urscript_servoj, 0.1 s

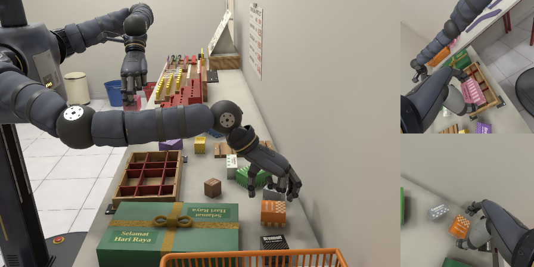R joints 70 32 -57 45 53 -57 17, 759 -367 74, 0 1 -100, 99 -13 0, 71, tips 15 4 124, 24 89 125, 6 90 125, -10 41 66, -22 39 60. L joints 106 27 -94 115 105 -51 -2, 386 -56 226, 0 1 -100, -2 100 1, 59, tips 15 -9 125, 24 -83 125, 7 -83 125, -10 -42 56, -22 -42 51. Torso joints 612. Base. Camera 629 -1097 535, -4 92 -38, 100 2 -4
servoj([1.2227, 0.5656, -0.9955, 0.7768, 0.9279, -0.9944, 0.2893]) # right
rq_move(67) # right
set_thumb([0.015, 0.004, 0.124]) # right
set_index([0.024, 0.089, 0.125]) # right
set_middle([0.006, 0.090, 0.125]) # right
set_ring([-0.010, 0.041, 0.066]) # right
set_little([-0.022, 0.039, 0.060]) # right
servoj([1.8417, 0.4681, -1.6385, 1.9993, 1.8394, -0.8832, -0.0391]) # left
rq_move(97) # left
set_thumb([0.015, -0.009, 0.125]) # left
set_index([0.024, -0.083, 0.125]) # left
set_middle([0.007, -0.083, 0.125]) # left
set_ring([-0.010, -0.042, 0.056]) # left
set_little([-0.022, -0.042, 0.051]) # left
set_torso([0.612])
set_base([0.000, 0.000, 0.0000])

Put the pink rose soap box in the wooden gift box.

servoj([1.2293, 0.5364, -0.9998, 0.7150, 0.9107, -0.9704, 0.3024]) # right
rq_move(66) # right
set_index([0.024, 0.090, 0.125]) # right
set_little([-0.021, 0.039, 0.059]) # right
servoj([1.7659, 0.4143, -1.7156, 1.9850, 1.7064, -0.7902, -0.0022]) # left
rq_move(137) # left
set_thumb([0.019, -0.057, 0.111]) # left
set_index([0.021, -0.059, 0.120]) # left
set_middle([0.006, -0.059, 0.118]) # left
set_ring([-0.010, -0.043, 0.056]) # left
set_little([-0.022, -0.041, 0.051]) # left
set_base([0.000, 0.000, 0.0001])
